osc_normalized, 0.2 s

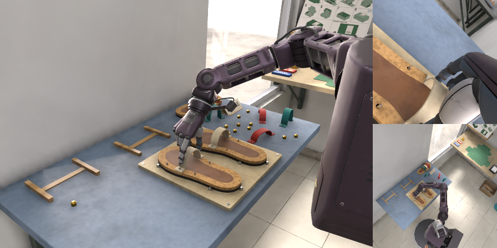R 449 -257 56, 0 0 -100, 17 98 1, 46, tips 13 0 105, 13 79 106, 5 38 53, -9 35 47, -18 35 43. Base. Camera 120 418 513, 41 -80 -44, -89 -46 2

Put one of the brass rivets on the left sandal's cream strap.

[0.009, 0.009, 0.051, 0.000, 0.000, 0.000, -0.14, 0.000, 0.000, 0.000, 0.000, 0.007, 0.000, 0.000, -0.007, 0.022, 0.002, -0.010, 0.016, 0.001, -0.010, 0.012, 0.000, 0.000, 0.000]
